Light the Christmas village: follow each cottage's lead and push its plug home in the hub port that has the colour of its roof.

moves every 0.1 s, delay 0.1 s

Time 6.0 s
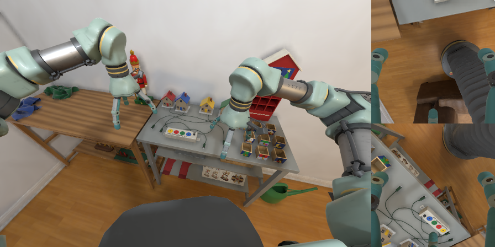C543 R537591331500600500401500489142t500418647i571541647m429541647e603549315 L446574350500600500599500511142t500582647i571459647m429459647e394529304

R500499499 L500499498
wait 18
B503503497
B509510489
B518519478
L495501502 B528527468
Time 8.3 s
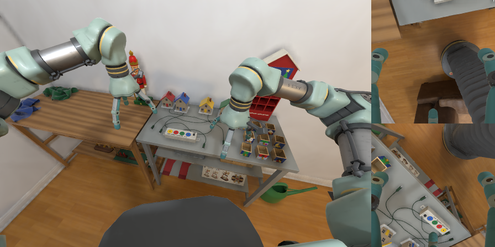C543 R536591331500600500401500489142t500418647i571541647m429541647e602549317 L446574350500600500599500511142t500582647i571459647m429459647e393530305

B536535460
B542541454
R498499500 B545544450
B546544448
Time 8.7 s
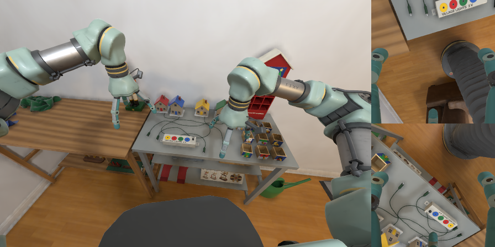C543 R536591332500600500401500489142t500418647i571541647m429541647e602549317 L445575351500600500599500511142t500582647i571459647m429459647e394530305

B544542449
B541539453
B536534459
B529528467
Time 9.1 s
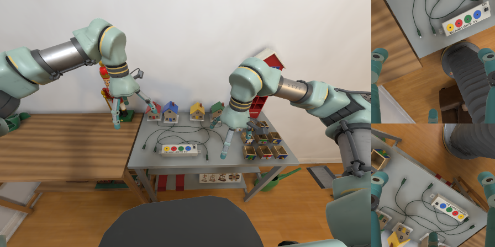C543 R537591331500600500401500489142t500418647i571541647m429541647e604549315 L446575350500600500599500511142t500582647i571459647m429459647e395529304

B519520478
B510510489
hold
hold
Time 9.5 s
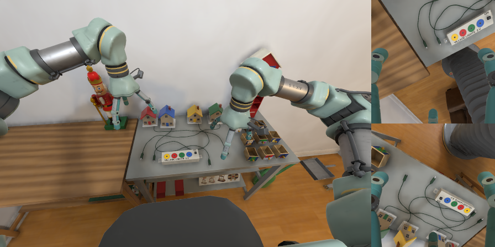C544 R537591330500600499401500489142t500418647i571541647m429541647e605548313 L447575349500600500599500511142t500582647i571459647m429459647e396529302

hold
hold
hold
hold
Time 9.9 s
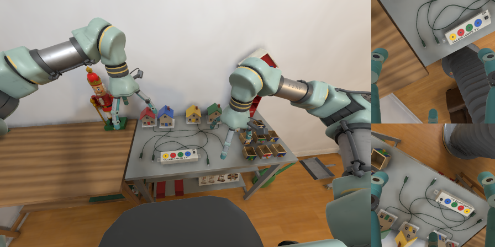C543 R536591331500600500401500489142t500418647i571541647m429541647e602549316 L446574350500600500599500511142t500582647i571459647m429459647e393529305

hold
hold
hold
hold
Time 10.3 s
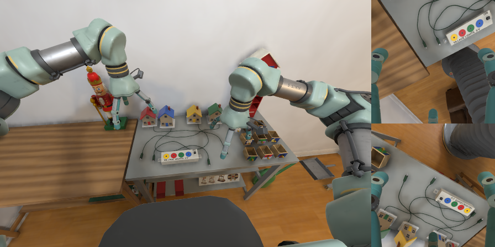C543 R537591331500600500401500489142t500418647i571541647m429541647e603549315 L446575350500600500599500511142t500582647i571459647m429459647e395529304

hold
Rt500505500i496498500m504498500 L500500499t500495500i495503500m505503500
R499501500t500512500i490494500m510494500 L501501499499499499500t500488500i489506500m511506500
R498502499500499500500t500511500i490494500m510494500 L502501499498497498500t500488500i490506500m510506500
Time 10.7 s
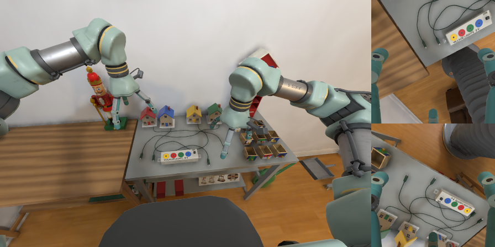C543 R537591331500600500401500489142t500419647i570540647m430540647e603549316 L446574350500600500599500511142t500581647i570460647m430460647e394529304

R498503499t500509499i491495499m509495499 L504502499498495498500t500491500i491505500m509505500
R498504500500498500500t500506500i491495500m509495500 L506503499497494497500t500494500i490506500m510506500
R498506501500498500500t500505500i490494500m510494500 L507505499496493497500t500495500i490506500m510506500
R497507501500497500500t500506500i490494500m510494500 L508506500495492496500t500495500i491505500m509505500
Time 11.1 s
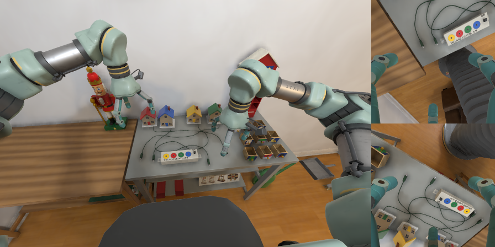C543 R536592331500600500401500487116t500433647i557533647m443533647e603549316 L447576350502600497599498516116t500567647i557467647m443467647e395531305

R497509501500497500500t500507500i490494500m510494500 L509507500495490496500t500493500i490506500m510506500
R496510501500497500500t500508500i490494500m510494500 L510507500495490495500t500492500i490506500m510506500
R496512502500496500500t500508500i490494499m510494499 L510507500495490495500t500492500i490506500m510506500
R495512502501496500500t500508500i490494495m510494495 L510506500494490495500t500492500i490506495m510506495
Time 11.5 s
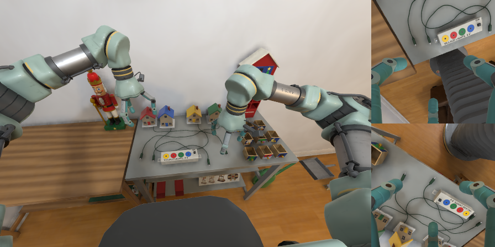C543 R535596332500600499401500484092t500441647i545526647m455526647e602551316 L451578350508599491596494528092t500559647i544474647m456474647e397535307

R495513502501496500500t500508500i490494491m510494491 L510507499494490495500t500491499i490506490m510506490
R495513502500496500500t500509500i488494487m512494487 L510507499494490495500t500491500i489506487m511506487
R495513503500495500500t500511495i490494490m510494490 L510507499495490495500t500489495i490505490m510505490
R495513503500495500500t500512492i491495495m509495495 L509507500495489495500t500488491i490505495m510505495
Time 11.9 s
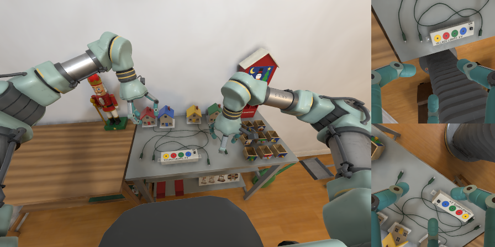C543 R534601333500600500402500479063t500451647i531518638m469518638e601554317 L455581350516598485591491541063t500548646i531482638m469482638e399539308

R495514503500496500500t500512489i491495499m509495499 L509507500495490495500t500488488i491505498m509505498
R495514502500496500500t500513490i495497500m505497500 L509507500494490495500t500487491i495503500m505503500
R495513503501496500500t500510494i495497500m505497500 L510507499494490495500i496503500m504503500
R495513502501495500500t500507497 L510507499495490495500t500493498i497502500m503502500
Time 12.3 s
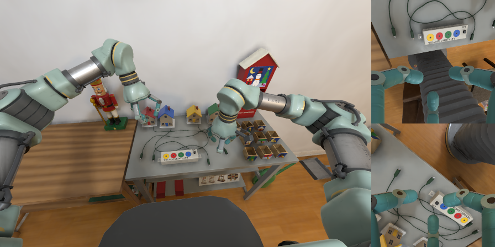C543 R532607335500600499404500473037t500468635i520512633m480512633e599557318 L459584351524595481584489553037t500532635i520488633m480488633e400544310

R495513502500496500500t500505499 L510507499495490495500t500495499
R495513502500496500500t500504500 L510507499495490495500t500495500
R496514502500496500500t500505500 L510507499494490495500t500494500
R497514502500496500500t500504499i497498498m503498498 L510508500494490495500t500495498i496502498m504502498
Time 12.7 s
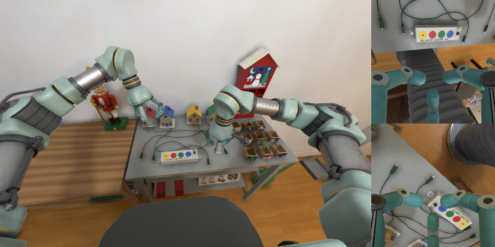C543 R530612336500600500405500468027t500476633i518510633m482510633e597560318 L463587351533592478576488564027t500524633i518490633m482490633e401550310

R497514502500497500500t500506497i492495495m508495495 L510507500494489495500t500498500i500501500m500501500
R497513502501497500500t500501499i497499498m503499498 L510507499495489495500i501500500m499500500
R497514501501497500500t500500501i502502501m498502501 L509507499495490495500
R497514500i505503503m495503503 L509508499495490495500
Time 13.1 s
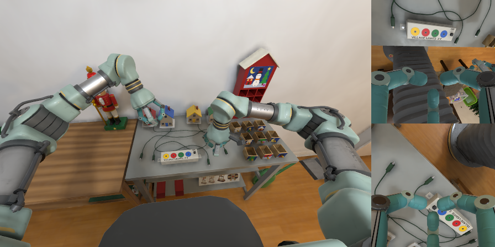C543 R529618337500600500407500464016t500481631i513507630m487507630e596563318 L467590351541588477566489575023t500520633i517491632m483491632e401556310

R498514500500498500500 L509508499494490495500
R498514500 L509510499494491496500e506520500
R499514500500498500500 L509512499494491496500e507522500
R499514500 L508515499495492496500
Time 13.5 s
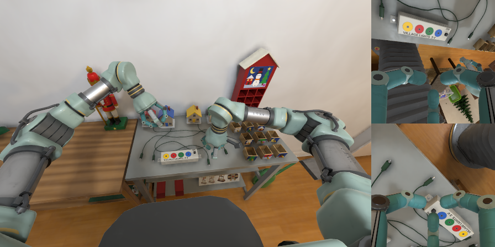C543 R528623338500600500408500461024t500480632i517510633m483510633e596567318 L471593352550583476555491583024t500520633i518490632m482490632e402563310

R499513500 L507516499495493496500
R499512499500499500500 L506519499494494497500
R499510499 L506520499494494497500
R499509499 L505521499495494497500
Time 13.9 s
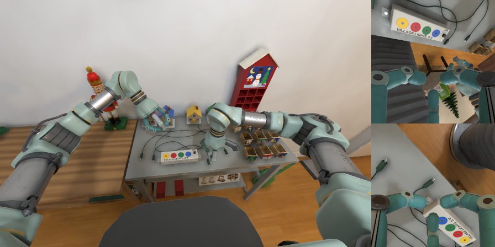C543 R528629338500600500408500460024t500480632i517510633m483510633e595570318 L474600352556579475547495588024t500520633i518490632m482490632e403570309

R499508500500499500500 L504519499495495498500
R499506500 L503516499496496498500
R499504499 L502512499497497499500
R499503499 L502508499498498499500
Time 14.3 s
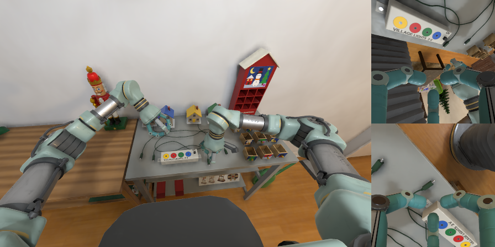C543 R528632338500600499409500458024t500480632i517510633m483510633e595572318 L475607352560576473541500591024t500520633i518490632m482490632e405576308

L501504499
R500500499
L500500498500499500500
hold
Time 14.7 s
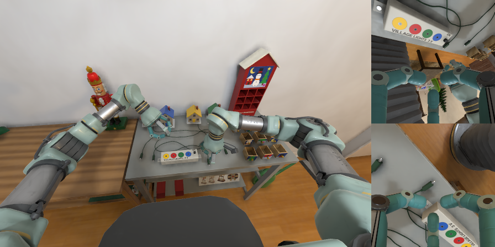C543 R527633338500600499409500458024t500480632i517510633m483510633e594572318 L476610352561575473539501592024t500520633i518490632m482490632e405578308

hold
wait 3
R499498498 L499498497
R499497498 L499497497
hold
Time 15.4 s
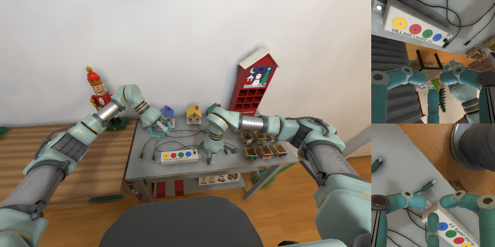C543 R528633338500600499409500458024t500480632i517510633m483510633e594572318 L476610352561575473538502592024t500520633i518490632m482490632e405578307

hold
hold
hold
R501506499501498500500
R501515499501497500500
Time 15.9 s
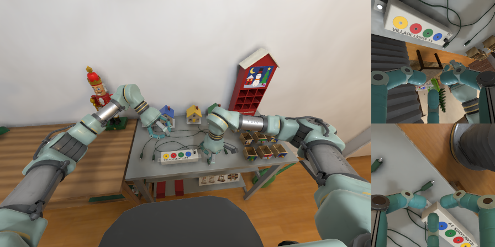C543 R527633338500600499409500458024t500480632i517510633m483510633e594572318 L476609352561575473538502592024t500520633i518490632m482490632e405578307

R502527499500495500500
R502533500500494500500
R501535500
R500532500
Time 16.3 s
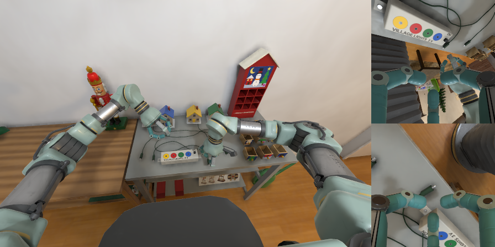C543 R528642338500600500411500453024t500480632i517510633m483510633e594577316 L476609352561575473538502592024t500520633i518490632m482490632e405578307

R500527499
R500523499
R500516499
R500510499
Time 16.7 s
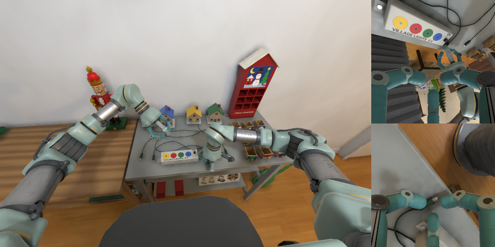C543 R528653339500600500412500452024t500480632i517510633m483510633e593583314 L476609352561575473538502592024t500520633i518490632m482490632e405578307

R500504499
hold
hold
hold
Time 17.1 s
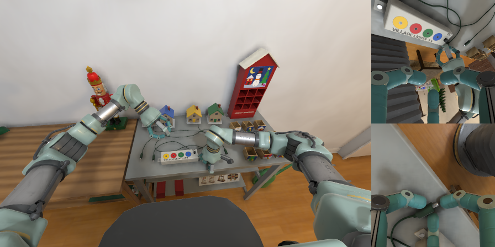C543 R528656339500600500412500452024t500480632i517510633m483510633e593585314 L476609352561575473538502592024t500520633i518490632m482490632e405578307

Rt500506500i496497500m504497500
hold
Rt500505500i496497500m504497500
Rt500504500i495498500m505498500
R500499499t500499500i495498500m501500500
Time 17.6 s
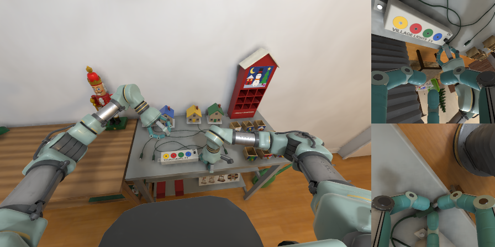C543 R528656339500600500412500452014t500486633i514507633m486508633e593585314 L476609352561575473538502592024t500520633i518490632m482490632e405578307

Rt500500499i498499499m502499498
R500500499t500502497i497498496m504497496
Rt500504498
Ri498499498m504496497
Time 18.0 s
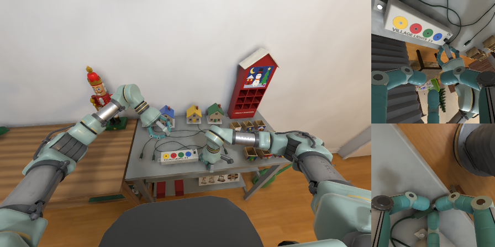C543 R528656339500600500412500452012t500485632i511506631m487508632e593585314 L476609352561575473538502592024t500520633i518490632m482490632e405578307

Ri499499500
R500500499
Rt500504498m503495497
hold
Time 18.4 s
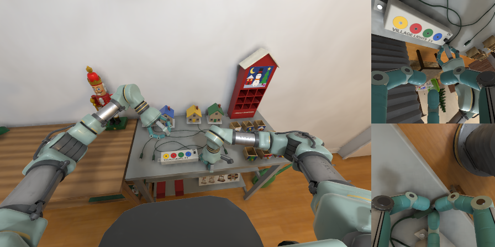C543 R528656339500600500412500452011t500486633i510506631m488508632e593585314 L476609352561575473538502592024t500520633i518490632m482490632e405578307

Rt500504497
Rm504494497
hold
hold
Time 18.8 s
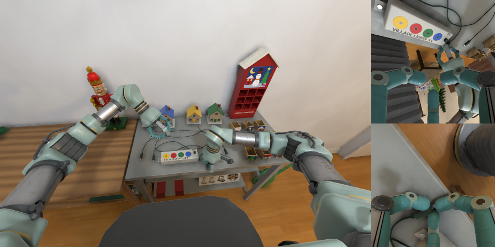C543 R528656339500600500412500452011t500486632i510506631m488508632e593585314 L476609352561575473538502592024t500520633i518490632m482490632e405578307

R500495499
R500490498501498501500
R500477498502493504500
R500465498504487507500m504493496
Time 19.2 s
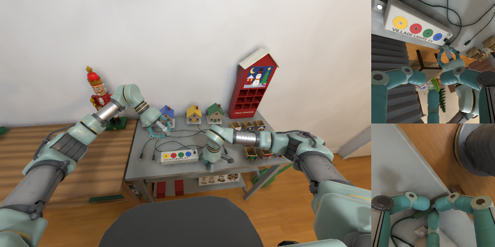C543 R528654339499600501413500451011t500486632i510506631m488508633e593584314 L476609352561575473538502592024t500520633i518490632m482490632e405578307

R496455499507481510500i500500501
R491454500509477511500i501500501m503494497
R482461502511476511500t500503498m503495497
R473470504512475511500 L500499499
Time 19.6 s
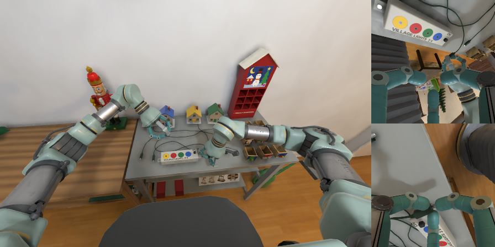C543 R526639339486599508428495431012t500485632i511506632m487508633e600578312 L476609352561575473538502592024t500520633i518490632m482490632e404578307

R466477506513475511500i498500499m503496498
R463480506514475512500i499500499m502497498
R463481506514475512500
R463482506515475511500i501501500
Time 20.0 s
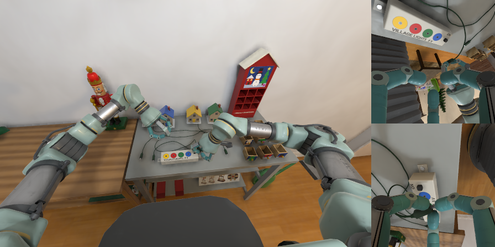C543 R513631342468593517454500411011t500485632i510506631m487508633e600576313 L476610352561575473538502592024t500520633i518490632m482490632e405578307

R462484506516476510500
R461488506518477510500i500500499
R461491506519479509500
R462494506519480509500e485509505
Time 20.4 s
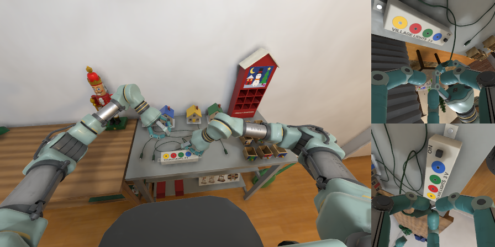C543 R499625345451584523482516403012t500485632i511506631m487508633e596578314 L476609352561575473538502592024t500520633i518490632m482490632e405578307

R469495505515484507500i500500501e487508504
R478497503511488505500e491506503
R488498501506494503500
hold
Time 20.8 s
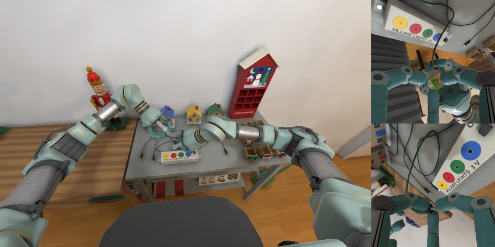C543 R488624347440575526499532405012t500485632i511506631m487508633e592581316 L476609352561575473538502592024t500520633i518490632m482490632e405578307

hold
hold
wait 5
L501502498498500496500
L502505498495500493500
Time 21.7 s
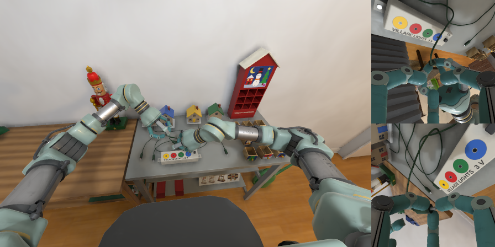C543 R487624347439574527499533406012t500485632i511506632m487508633e592582316 L476609352561575473538502592024t500520633i518490632m482490632e405578307

L503510498491500488500
L503512498489500485500
L504514498488500482500
L504514498487500482500
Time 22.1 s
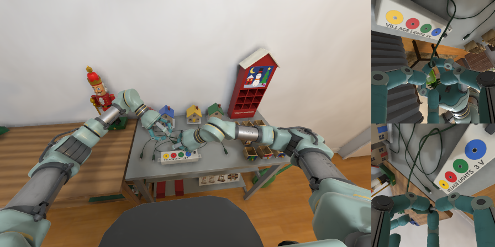C543 R487624347439574527499533406012t500485632i511506632m487508633e592582316 L477612351570563467539506592024t500520633i518490632m482490632e407582307

L505515497487499482500
L505514497487499484500
L506511496486497489500
L507507495485496496500
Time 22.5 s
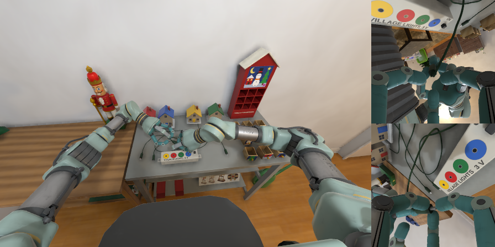C543 R487624347439574527499533406012t500485632i511506632m487508633e592582316 L479618351582540458540512591025t500520633i518490632m482490632e413588307

L508505494483494503500
L508503493482494507500
L509501493482493509500
L509501493482494509500
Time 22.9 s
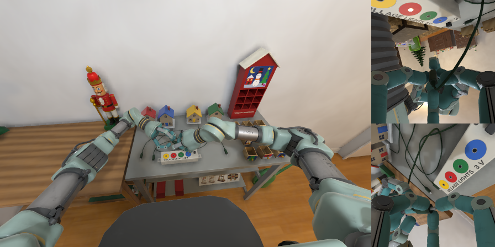C543 R487624347439574527499533406012t500485632i511506632m487508633e592582316 L482620350585530457534531589025t500520633i518490632m482490632e417591306

L507501494486495507500
L505500495491497505500
L503499497
hold
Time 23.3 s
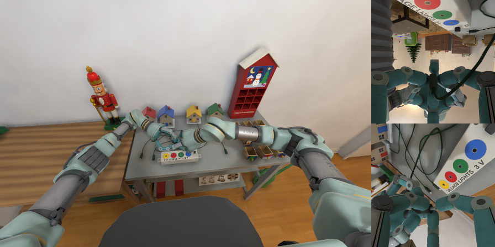C543 R487624347439574527499533406012t500485632i511506632m487508633e592582316 L485621348585530456525550583025t500520633i518490632m482490632e417593306

hold
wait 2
Lt500495499i496502500m504502500
hold
Lt500495500i496502500m504502500
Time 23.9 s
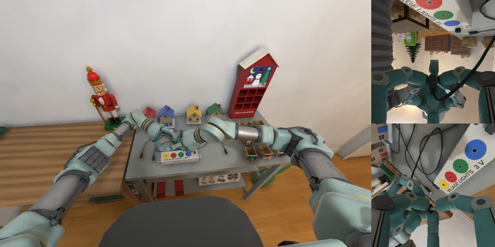C543 R487624347439574527499533406012t500485632i511506632m487508633e592582316 L485621348585531457524551583023t500519633i517490632m483490632e417593306

Lt500496500i496502500m504502500
Lt500497500i496502500m504502500
Lt500500499i499501499m501501499
Lt500495496i492505494m508505494
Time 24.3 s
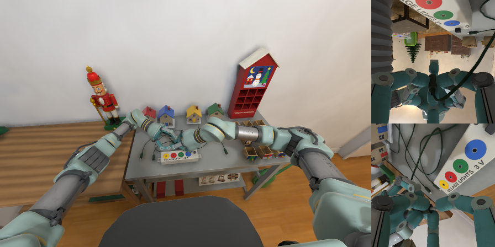C543 R487624347439574527499533406012t500485632i511506632m487508633e592582316 L485621348585531457524551583012t500513632i512493633m488493633e417593306

Lt500488492i484509487m516509487
Lt500484489i480511482m520511482
Lm519511483
Li480511483
